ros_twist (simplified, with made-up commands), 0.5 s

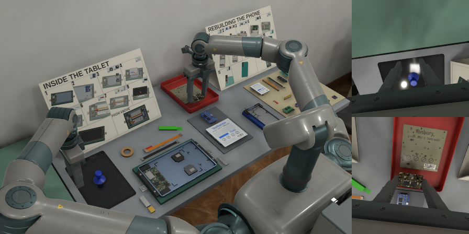R 713 -248 55, 0 0 -100, -1 -100 0, 67. L 582 373 70, 0 1 -100, 100 0 0, 50. Camera -208 574 1022, 59 -46 -66, -59 -81 3

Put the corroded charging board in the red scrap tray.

right_twist: {linear: {x: 0.002, y: -0.004, z: -0.030}, angular: {x: 0.00, y: 0.00, z: 0.00}}
right_gripper: {position: 0.057}
left_twist: {linear: {x: 0.000, y: 0.000, z: 0.000}, angular: {x: 0.00, y: 0.00, z: 0.00}}
left_gripper: {position: 0.050}
